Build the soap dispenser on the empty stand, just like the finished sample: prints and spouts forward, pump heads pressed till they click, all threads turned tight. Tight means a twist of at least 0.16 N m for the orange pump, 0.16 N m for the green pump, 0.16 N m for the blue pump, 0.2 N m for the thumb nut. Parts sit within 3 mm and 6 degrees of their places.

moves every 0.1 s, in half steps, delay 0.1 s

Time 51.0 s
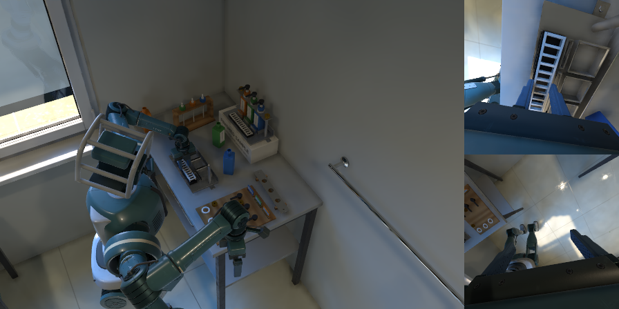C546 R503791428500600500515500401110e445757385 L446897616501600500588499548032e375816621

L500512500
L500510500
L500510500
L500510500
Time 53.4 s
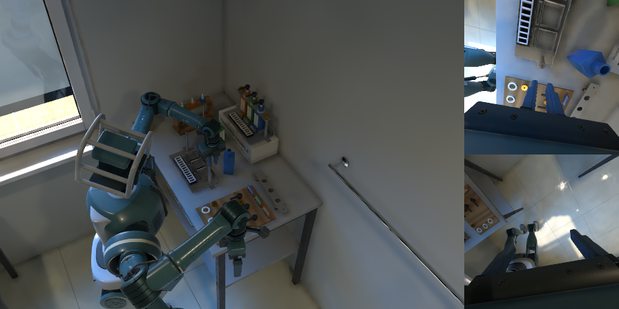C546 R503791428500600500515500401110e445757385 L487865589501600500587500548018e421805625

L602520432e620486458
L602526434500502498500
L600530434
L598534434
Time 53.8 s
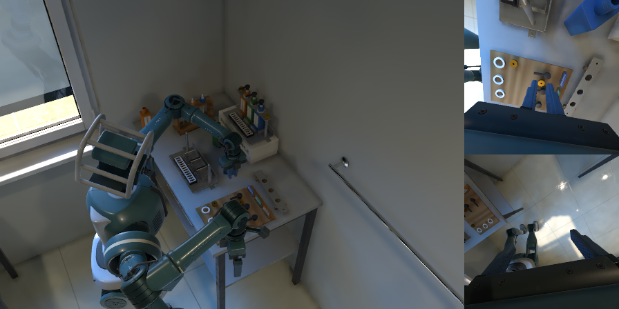C546 R503791428500600500515500401110e445757386 L507870575500600500588500548018e441803618

L598538436
L596544436
L594548438
L585550445
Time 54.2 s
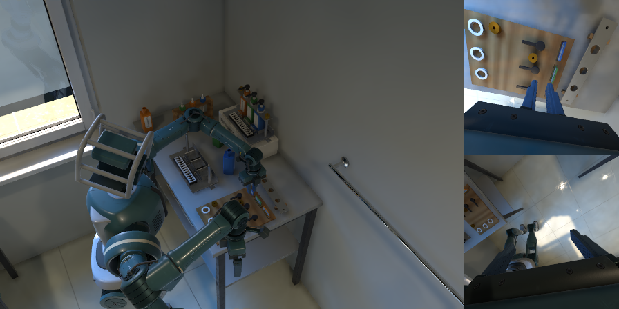C546 R503791428501600500515500401110e445757386 L530879559500600499588500548018e467809597

L574550455
L553542469
L531532485
L514522497
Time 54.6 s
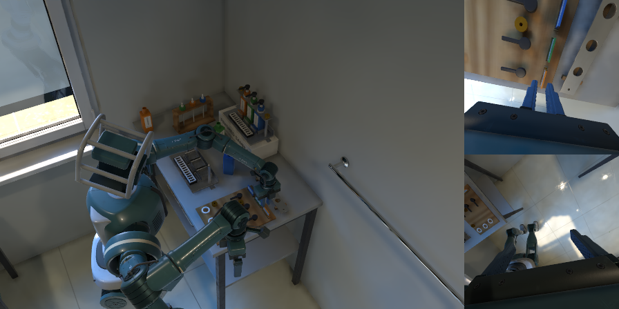C546 R503791428500600500515500401110e445757386 L542888551500600499588500548018e475816582

L504514502
L500508502500502500500
hold
hold
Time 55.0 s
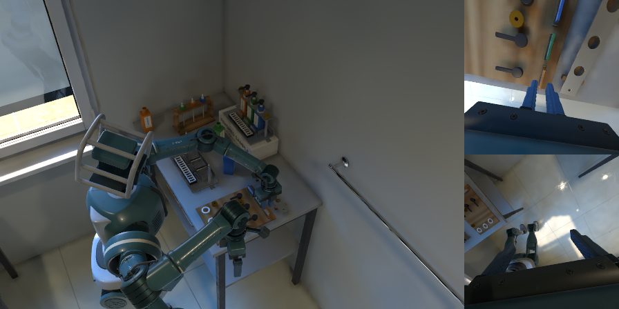C546 R503791428500600500515500401110e445757386 L542890551501600499588500547018e475817581

hold
hold
L502520502
L502538504502500500500
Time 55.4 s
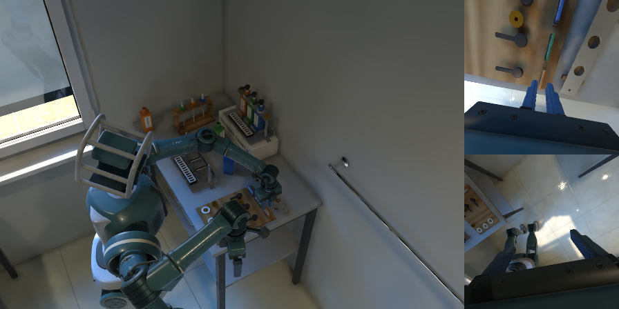C546 R503791428500600500515500401110e445757386 L542890551501600499588500547018e475817581

L500540502
L500528500
L500514500
hold
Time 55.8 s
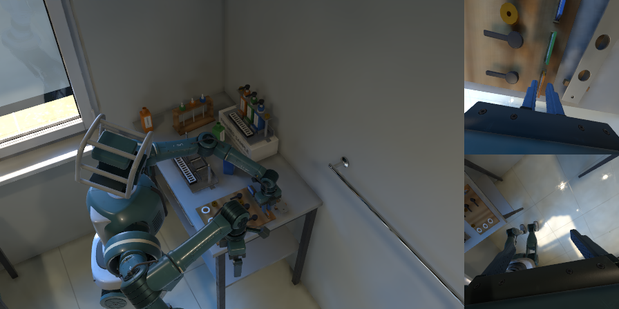C546 R503791428500600500515500401110e445757385 L543898552501600500588499547018e476821579

hold
L500500500500500500482
hold
hold
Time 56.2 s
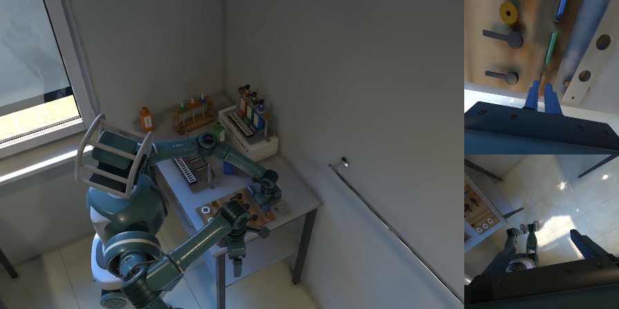C546 R503791428500600500515500401110e445757386 L543898552501600500588499547008e476821579

hold
hold
hold
L500474500
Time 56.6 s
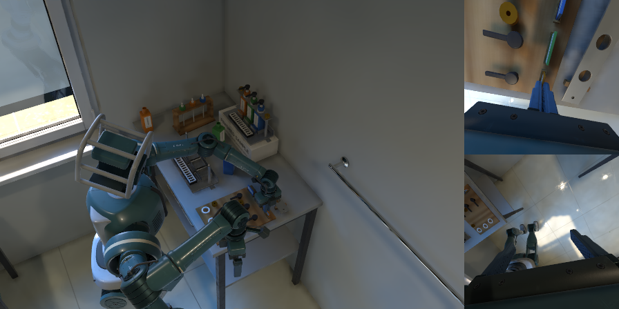C546 R503791428500600500515500401110e445757386 L543898552501600500588499547003e476821579

L496446502
L484434522
L466438544
L448450565e456458581
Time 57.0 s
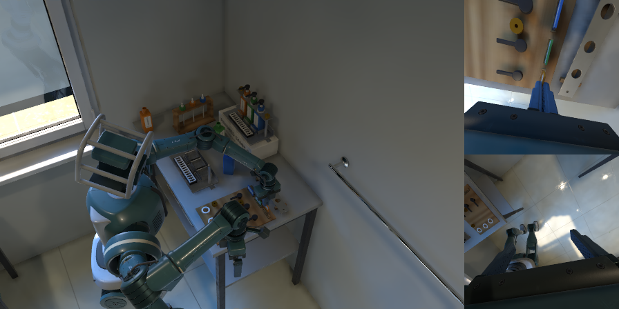C546 R503791427500600501515500401110e445757385 L540887555501600500588499547003e474816584

L431460579e440462588
L424470586498498502500
L420476586
L418480586
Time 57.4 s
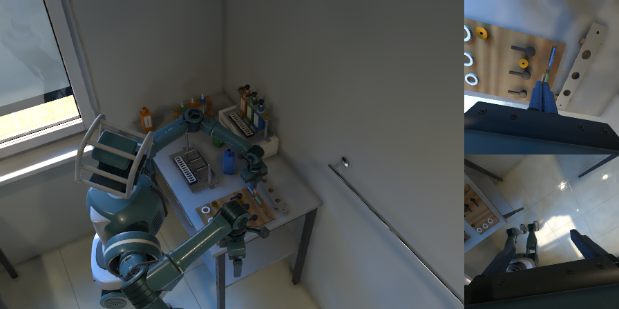C546 R503791428500600501515500401110e445757386 L523878574501600499588499548003e457808607

L416484587
L414488585
L414490583
L411494579
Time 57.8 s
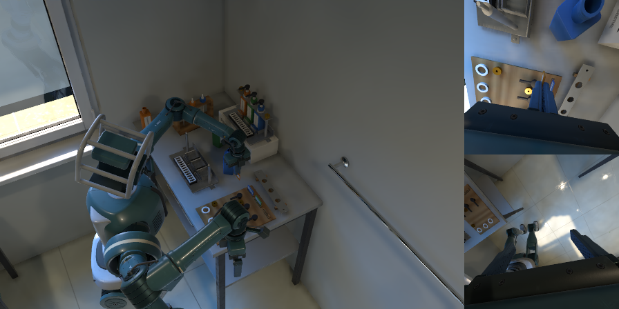C546 R503791428500600501515500401110e445757386 L507876590501600499588499548003e441807618

L409496579
L407498575
L407502574
L405506572
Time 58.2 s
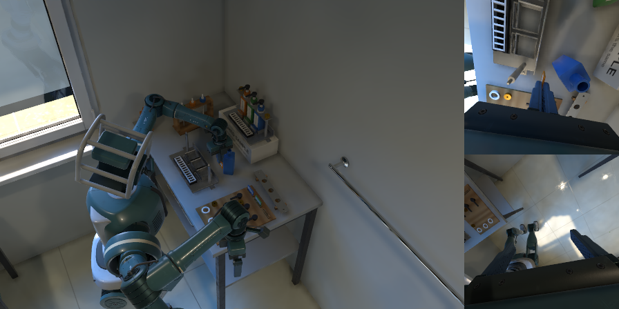C546 R503791428500600501515500401110e445757386 L487875607501600499588499548003e418809626

L405508572
L404514568500498500500
L402522566
L404530562e407520477
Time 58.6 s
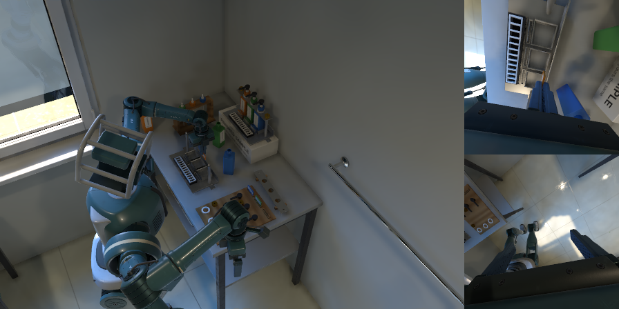C546 R503791428500600501515500401110e445757386 L463878624501600499587499548003e388813626

L409538557e421520476
L426550545e444512479
L445558532e464506485
L472548517
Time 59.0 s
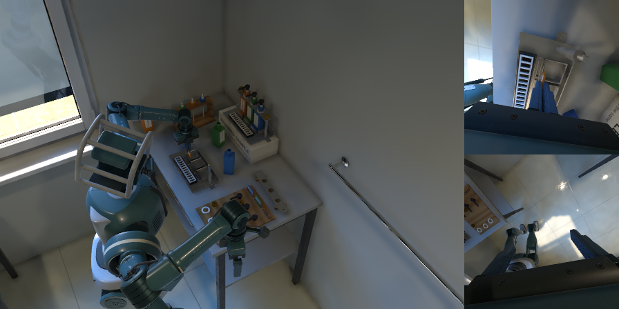C546 R503791428500600501515500401110e445757386 L448887633501600499588500548003e376816622

L490532505
L498520500
L500510500
L500504500
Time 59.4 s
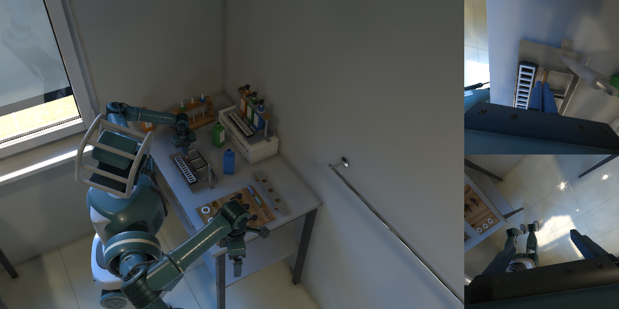C546 R503791428500600500515500401110e445757385 L446894635501600499588499548003e375816621

hold
hold
hold
hold
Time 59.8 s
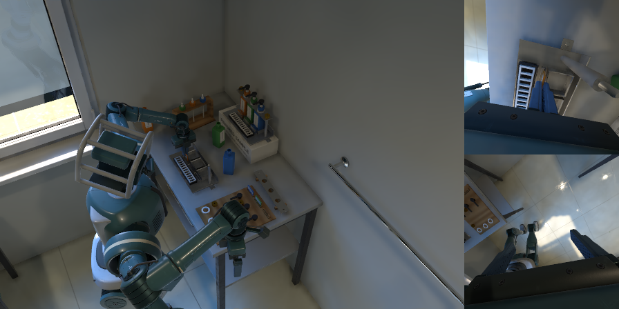C546 R503791428500600500515500401110e445757385 L446894635501600499587499548003e375816621

L500502500
L500508500
L500512500
L498510500
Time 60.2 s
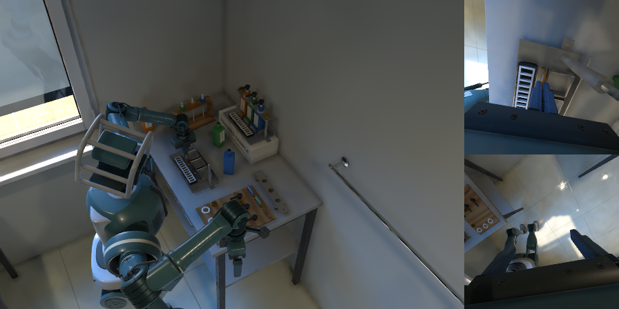C546 R503791428500600500515500401110e445757385 L446895635501600499587500548003e375816621

L500510500
L500512500
L500512500
L500510500
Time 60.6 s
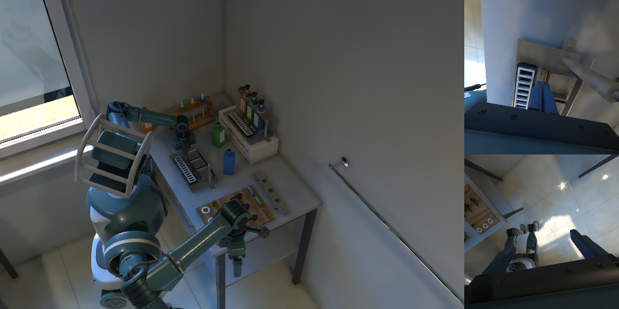C546 R503791428500600500515500401110e445757385 L446897635501600499587500548003e376816622

L500506500
hold
hold
L500502500500498500510
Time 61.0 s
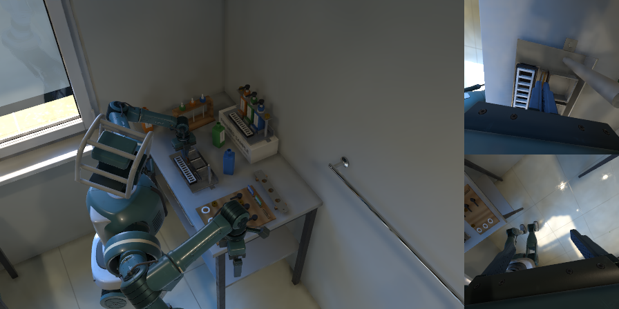C546 R503791428500600500515500401110e445757385 L446898635501600499588499548003e377815622

L500502500500498500509
hold
hold
L500486500
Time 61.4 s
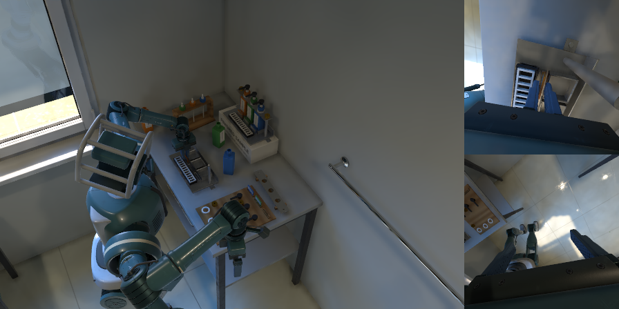C546 R503791428500600500515500401110e445757385 L446899635501600499587499549012e377815622

L500458500
L508430495
L521410484e498504498
L539406470e517504506
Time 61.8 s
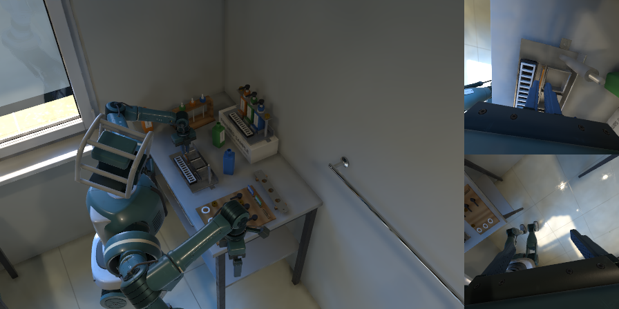C546 R503791428500600500515500401110e445757385 L448885633501600500587499549012e374816621

L562420454e546498518
L578440440500502502506
L588460433
L592474431
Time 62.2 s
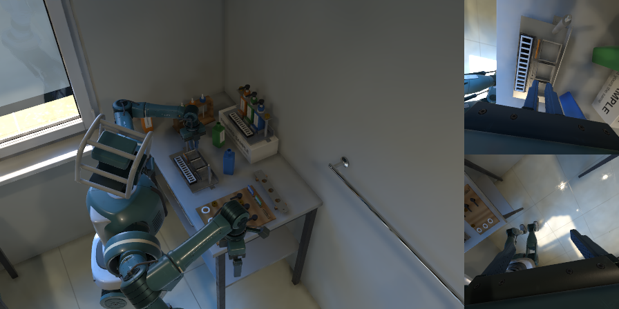C546 R503791428500600500515500401110e445757386 L463871621500600500588500548018e388813626

L593484428
L593492428
L593500428
L593506428e613478487
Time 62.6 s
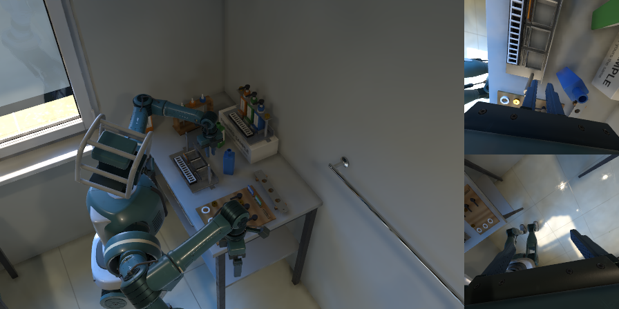C546 R503791428500600500515500401110e445757386 L481869608500600500587500549018e405810627

L593510428e610480479
L593514428e611486469
L591520429500502498500
L592524431
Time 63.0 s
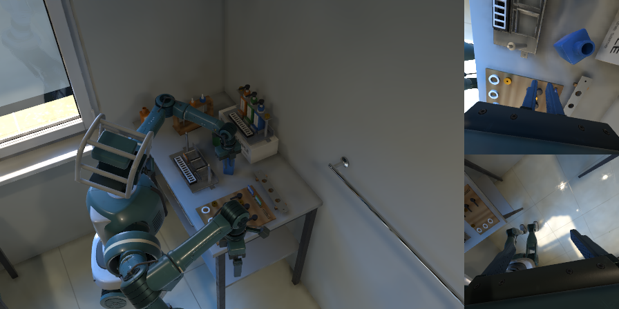C546 R503791428501600500515500401110e445757385 L504872590500600500588500548018e436806621

L592528431
L590534433
L588540435
L580546440
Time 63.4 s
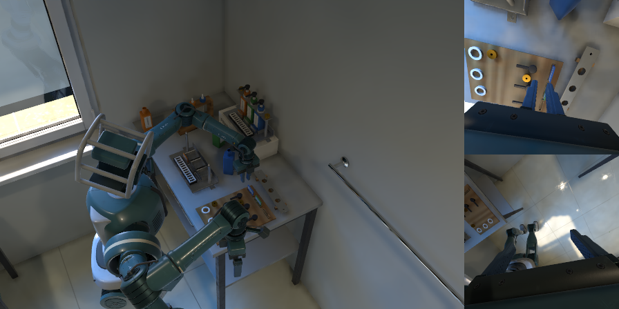C546 R503791428501600500515500401110e445757385 L521878577500600500588500548018e452808611

L566550451
L545546467
L525536486
L510524497
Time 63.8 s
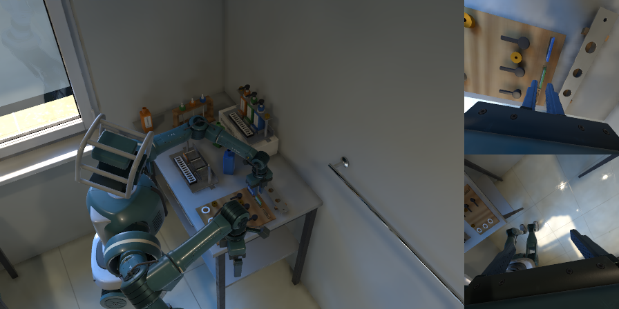C546 R503791428500600500515500401110e445757385 L534887567500600500588500548018e466814597

L502514502
L500508502
hold
hold
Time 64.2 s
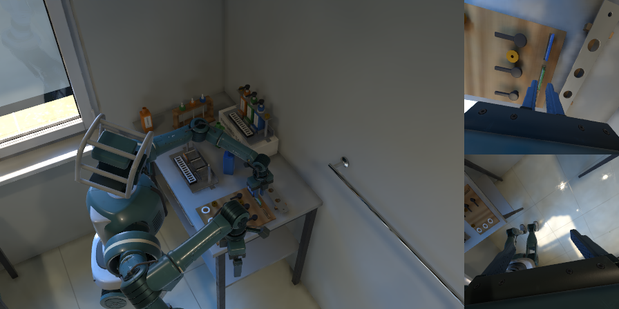C546 R503791428500600500515500401110e445757385 L534890567501600500588499548018e467816595

hold
hold
hold
L500522500
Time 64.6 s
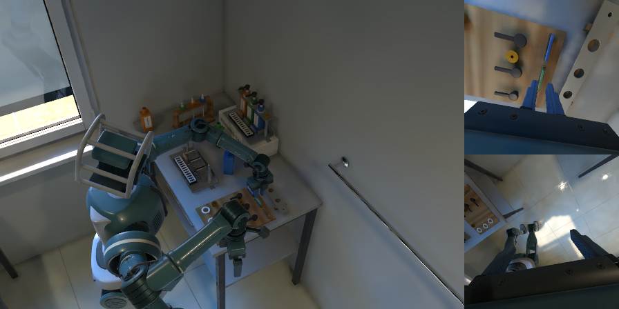C546 R503791428500600500515500401110e445757385 L534890567501600500588499548018e467816596

L498540500
L498540498500502502500
L500528500
L500514500500500500500
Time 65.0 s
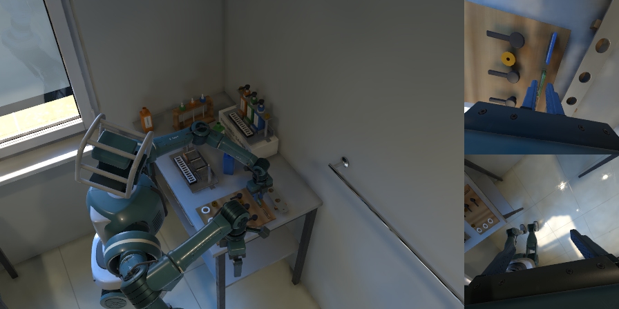C546 R503791428500600500515500401110e445757385 L534898567500600500588500547018e468820594

L500504500
hold
L500500500500500500482
hold
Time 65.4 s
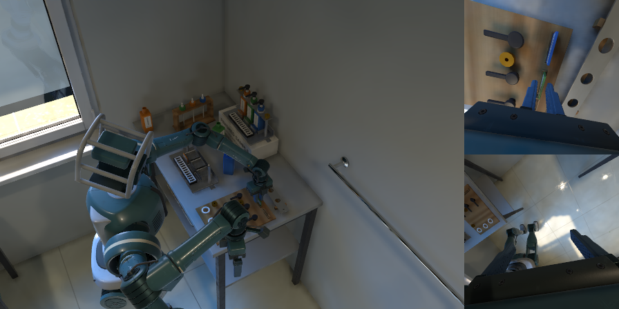C546 R503791428500600500515500401110e445757385 L534898567500600500588500547018e468820594

hold
hold
hold
hold
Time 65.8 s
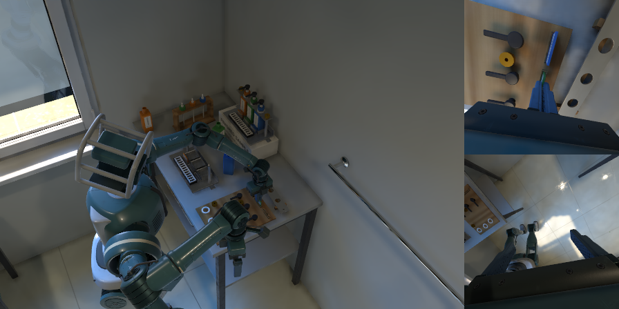C546 R503791428500600500515500401110e445757385 L534898567500600500588500547003e468820594

hold
hold
L500474500
L496448502
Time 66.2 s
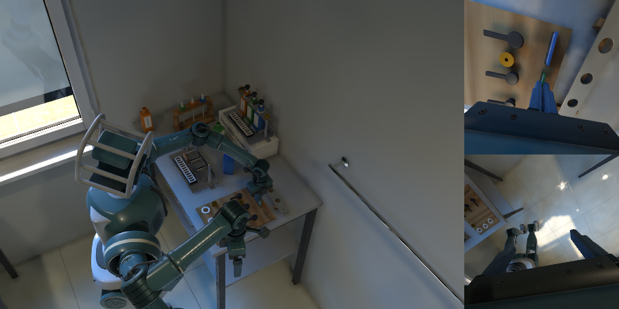C546 R503791428500600500515500401110e445757385 L534897567500600500588500547003e468819594

L479444512e481460530
L456460522
L427474531
L401484534
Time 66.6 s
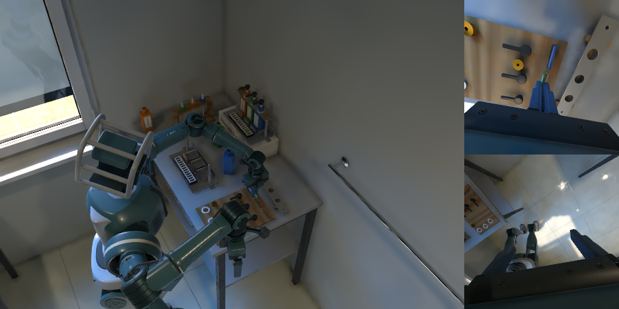C546 R503791428500600501515500401110e445757385 L525887571501600500588499547003e460812604

L386488529
L382492524
L381496520
L381498520500498502500
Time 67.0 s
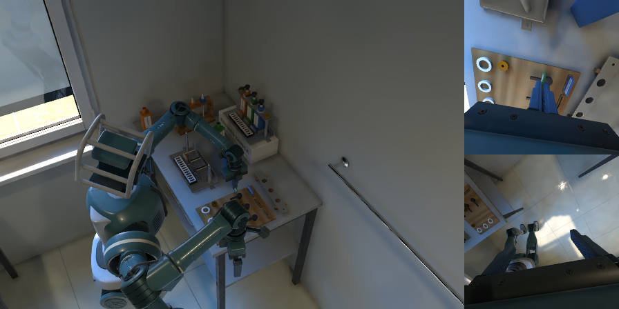C546 R503791428500600501515500401110e445757385 L500885577501600500588499547003e440810619

L384500524
L384502529
L389504541
L397506552
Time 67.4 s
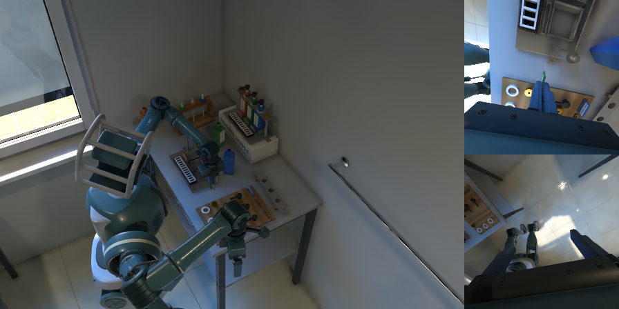C546 R503791428500600501515501401110e445757385 L478885582501600500588499548003e423811625

L406510570
L420512586500498500500
L440512600
L458514605e418506482
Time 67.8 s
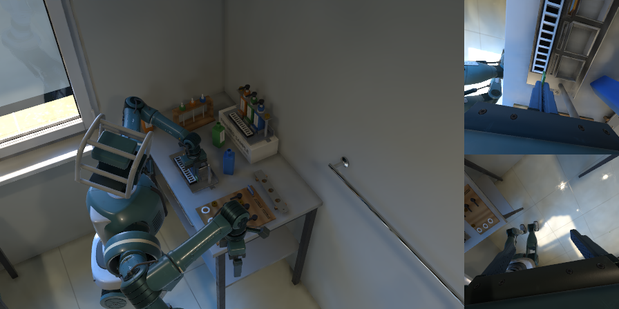C546 R503791428500600501515501401110e445757385 L459888598501600500587499549003e394813627

L475518597e450508487
L486518582e475506492
L493516555
L499516530
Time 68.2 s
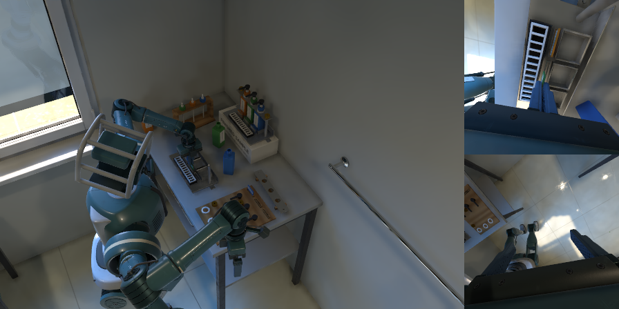C546 R503791428500600500515500401110e445757385 L454892618501600499587500549003e382814624

L501512512
L500510504
hold
hold
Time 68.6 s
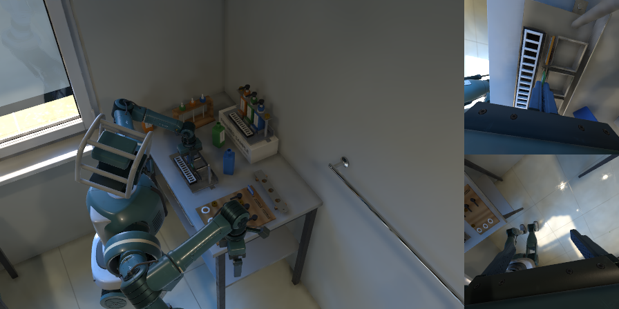C546 R503791428500600500515500401110e445757385 L454894620501600500587499549003e382814624

hold
hold
hold
L500502498
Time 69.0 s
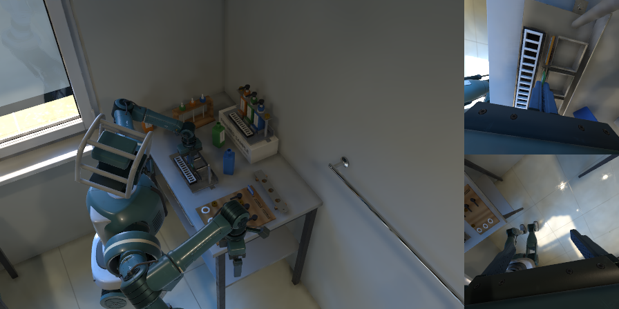C546 R503791428500600500515500401110e445757385 L454894620501600500587499549003e382814624

L500508498
L500512498
L500512500
L500510500
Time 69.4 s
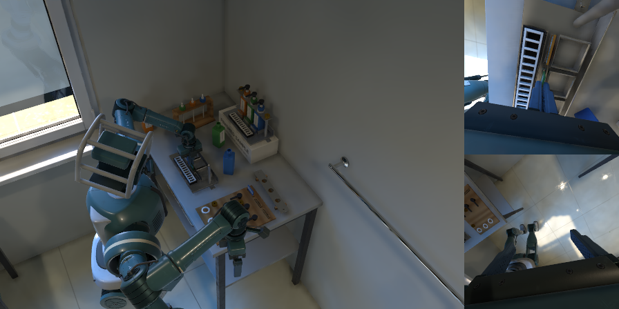C546 R503791428500600500515500401110e445757385 L454896620501600500587500549003e383814624

L500510500
L500512500
L500500500
hold
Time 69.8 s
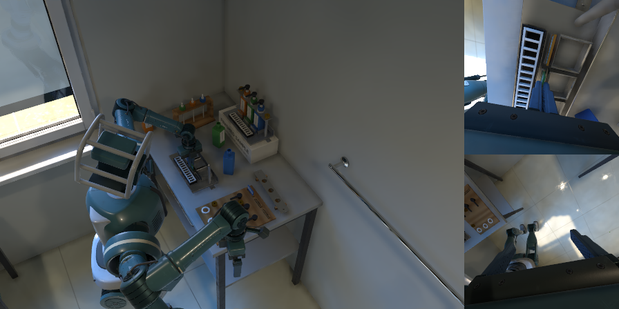C546 R503791427501600501515500401110e445757385 L454896620501600499587499549003e384813624

hold
hold
hold
hold
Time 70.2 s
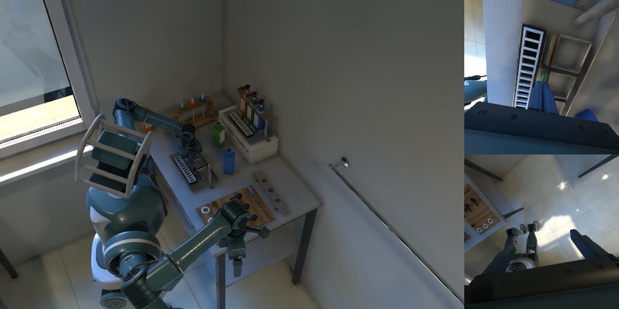C546 R503791428500600501515500401110e445757385 L454896620501600500587499549003e384813624

L500494500
L500488500
L500488500
L500492500
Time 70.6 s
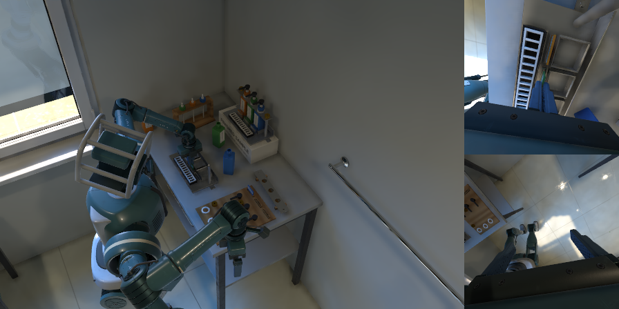C546 R503791428500600500515500401110e445757385 L454895620501600500587499549003e383813624

hold
L500498500
hold
hold
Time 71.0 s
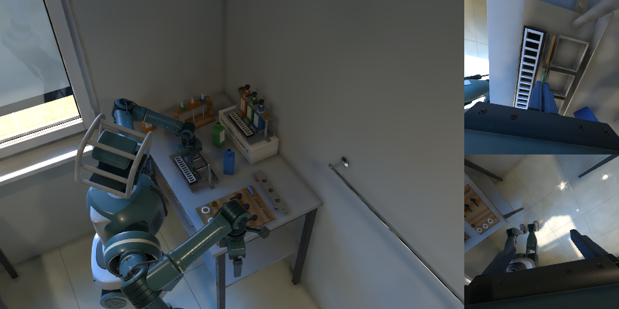C546 R503791428500600500515500401110e445757385 L454894620501600500587499549003e383813624

hold
L500502500
L500508500
L500512502
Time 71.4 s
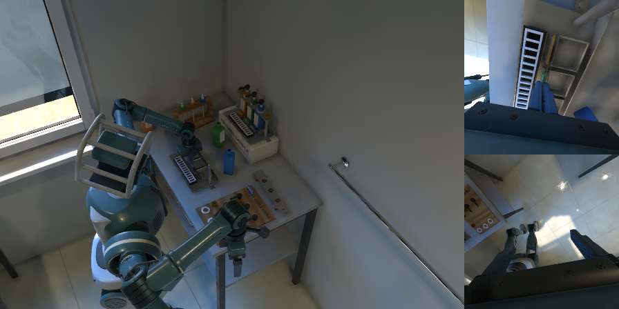C546 R503791428500600500515500401110e445757385 L454894620501600500587499549003e383813624

L500512502
L500510502
L498510500
L500512500
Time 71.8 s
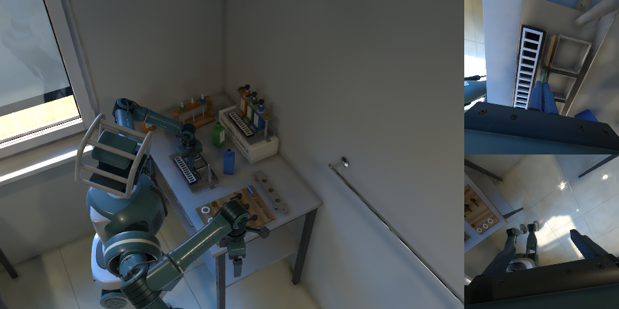C546 R503791428500600500515500401110e445757385 L454897620501600500587500549003e384813625

L500512500
L500508500
hold
hold
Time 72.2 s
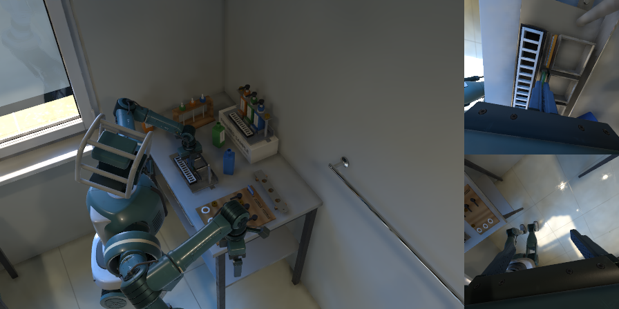C546 R503791428500600500515500401110e445757385 L454899620501600500587499549003e385813625

L500500500500500500510
L500500500500500500509
hold
hold
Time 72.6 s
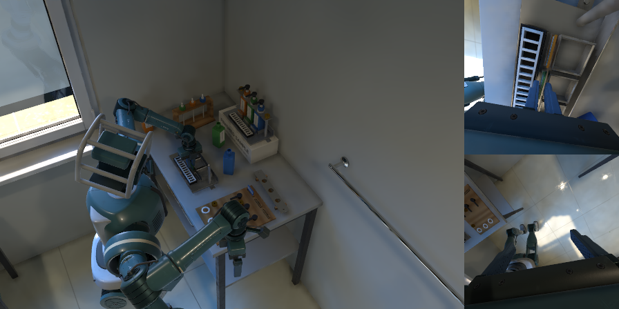C546 R503791428500600500515500401110e445757385 L454899620501600500587499549012e385813625

L500498500
L502476500
L502448498
L511420493
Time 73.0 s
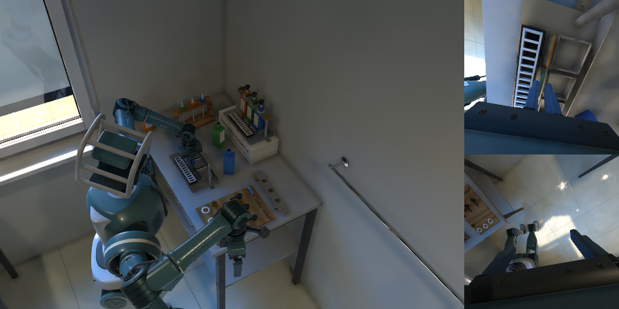C546 R503791428500600500515500401110e445757385 L454895620501600500587499549012e384813625

L525402487500500500506
L546402477
L567416465500502502500
L584440456
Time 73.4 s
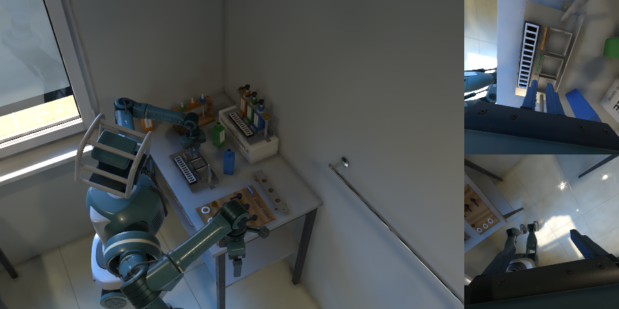C546 R503791428500600500515500401110e445757385 L463873615501600500588499548018e388812626

L596462450
L601482448
L603496446e616480495
L603510446e617478484
